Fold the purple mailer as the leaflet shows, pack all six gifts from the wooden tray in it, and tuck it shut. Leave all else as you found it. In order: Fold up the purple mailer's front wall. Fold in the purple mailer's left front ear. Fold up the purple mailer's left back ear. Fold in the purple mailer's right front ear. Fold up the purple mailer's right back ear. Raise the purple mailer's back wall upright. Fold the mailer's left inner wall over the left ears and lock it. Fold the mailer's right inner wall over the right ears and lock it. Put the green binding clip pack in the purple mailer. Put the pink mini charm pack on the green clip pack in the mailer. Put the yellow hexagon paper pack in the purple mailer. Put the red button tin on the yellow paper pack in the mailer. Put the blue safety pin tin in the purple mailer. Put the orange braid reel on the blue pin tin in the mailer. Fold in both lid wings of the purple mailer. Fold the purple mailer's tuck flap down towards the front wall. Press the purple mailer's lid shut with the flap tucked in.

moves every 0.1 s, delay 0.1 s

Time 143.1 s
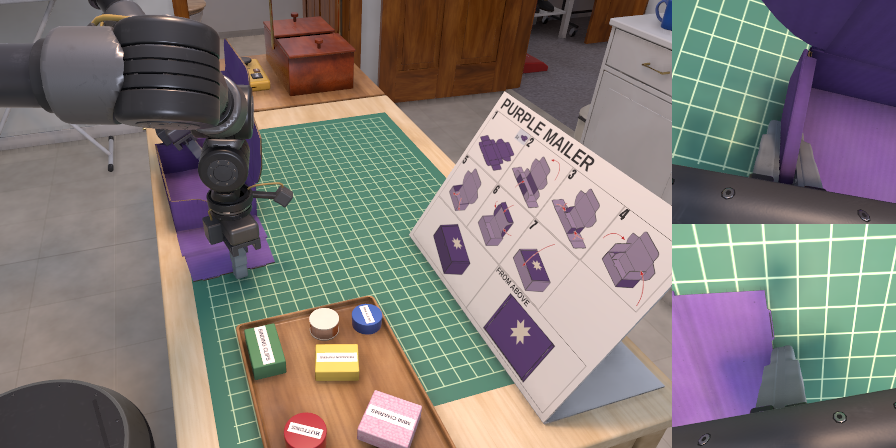C535 R462655433502600499548498412000e462550384 L430652525541590516536500407009e375558560

R499499505509500480500e499509485
R499499505509502483500e499515488
R498500506508511491500e498513493
R497501507510520500500e499508491
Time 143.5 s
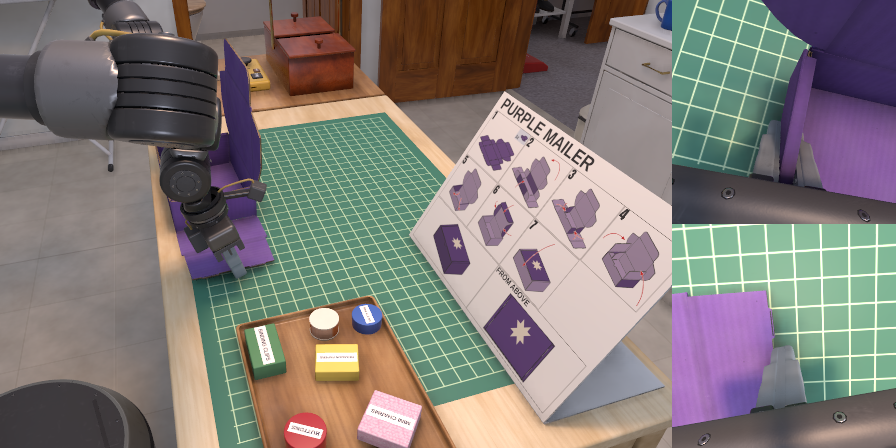C535 R462654433528596509545496411000e462552380 L431652525541590516536500407009e375558560

R497502507514515513500e494506466
R497501507518503523500
R498498509517492528500
R498494510515488528500
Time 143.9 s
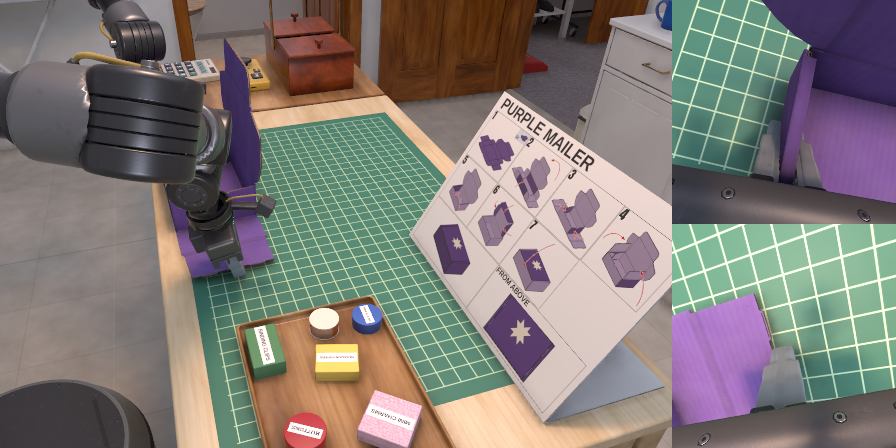C535 R461654433511597523530519406000e460555368 L430652525541590516536500407009e375558560

R497489515515491520500
R495487519518496512500
R492487523519499508500
R491487527518499507500
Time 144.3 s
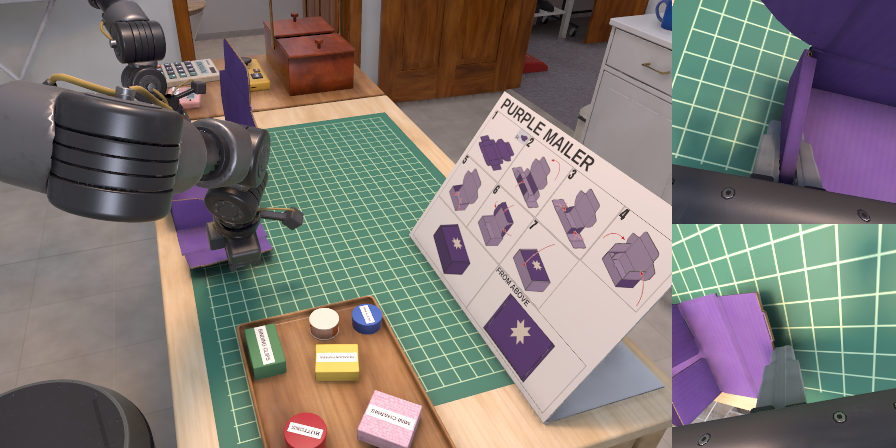C535 R461650436484590542531544416000e457557357 L430652526541590517537501407009e375558560

R491488528512499504500
R494489521
R495486518501501499500 L503510499
R495483518500502496512e504489508
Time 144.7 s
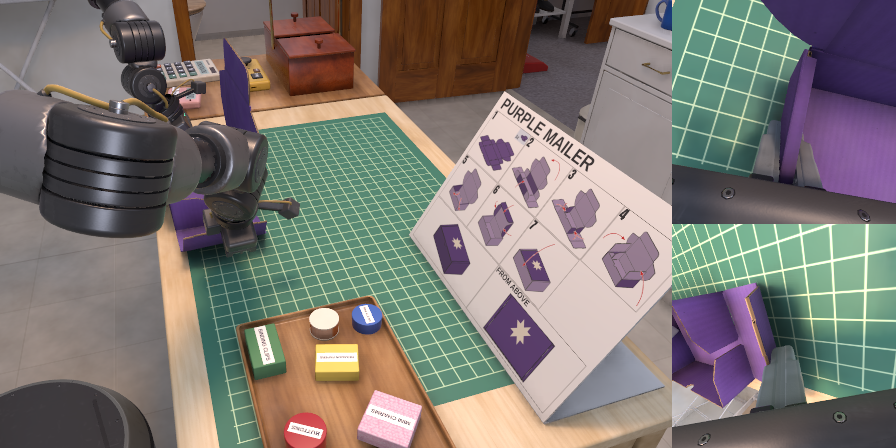C535 R457645445480582553530557423000e456559355 L430652526541590517536501407009e375558560

R495482519500502493500
R495483520500502491530
R496486518499503490500
R496489518499503490530
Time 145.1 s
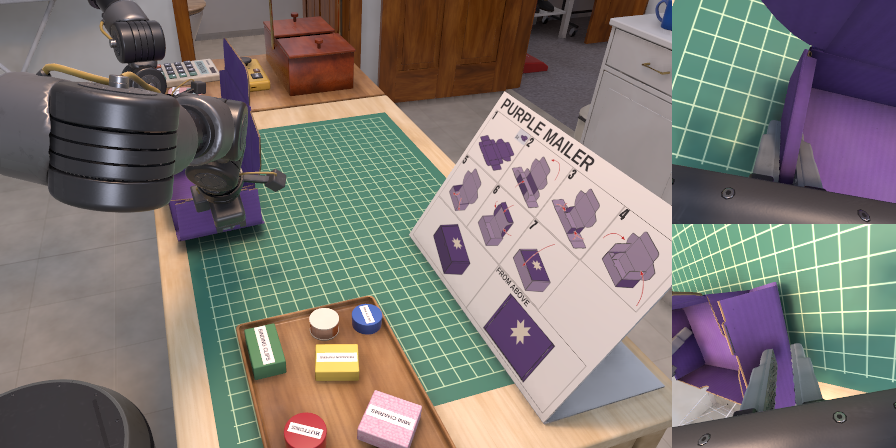C535 R455638451490584553533553422024e457555358 L430652526541590517536501407009e375558560

R495493519500503490500
R494497522502503491500
R492501527503502493500
R491505529501501495500
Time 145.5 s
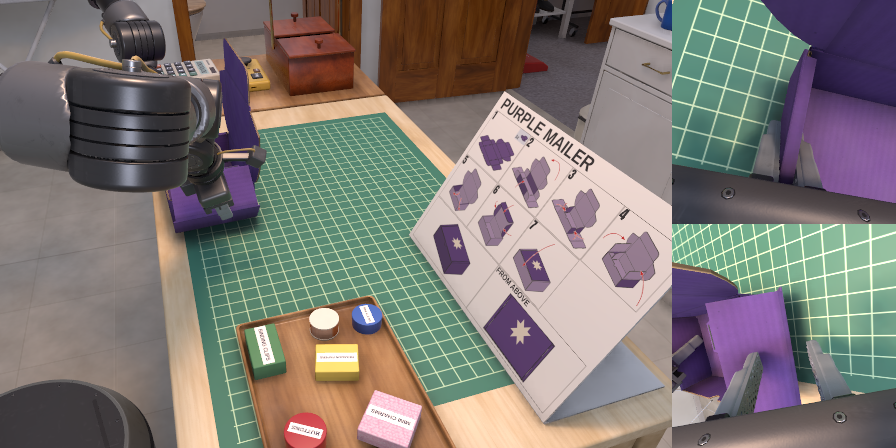C535 R452635459504584554536550421046e459553363 L430652526541590516536501407009e375558560

R491507530497501495500
R492509529493502495500
R495512525490502493500
R498516518487503491500e502488566
